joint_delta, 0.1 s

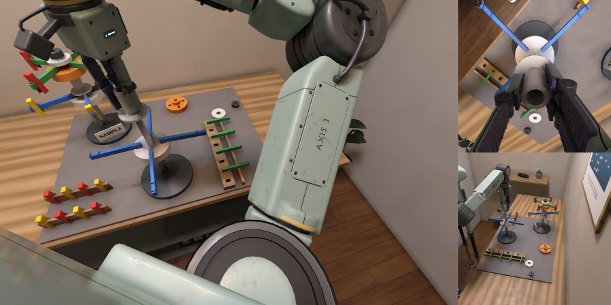R joints 9 118 -59 106 -52 109 -59, 440 303 310, 0 0 -100, 16 99 0, 25. Torso joints 599. Base. Camera 225 24 539, 56 19 -81, 33 -95 0

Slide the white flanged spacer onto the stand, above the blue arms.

R502494495511495493502475 B500500500
